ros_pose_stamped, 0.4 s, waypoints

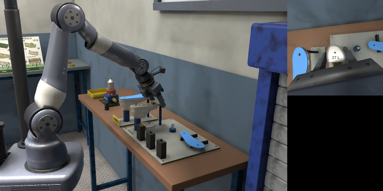R 497 263 979, 41 33 -85, 61 -79 -1, 55. Base. Camera 367 -964 1389, 5 96 -29, 100 -5 0
pose: {position: {x: 0.4969, y: 0.2632, z: 0.9787}, orientation: {x: -0.912, y: -0.306, z: -0.258, w: 0.094}}
gripper: {position: 0.0548}
base: {forward: 0.0000, left: 0.0000, turn_left: 0.000}

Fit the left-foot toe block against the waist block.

pose: {position: {x: 0.4879, y: 0.2587, z: 0.9684}, orientation: {x: -0.909, y: -0.303, z: -0.268, w: 0.099}}
gripper: {position: 0.0448}
base: {forward: -0.0001, left: 0.0000, turn_left: 0.000}
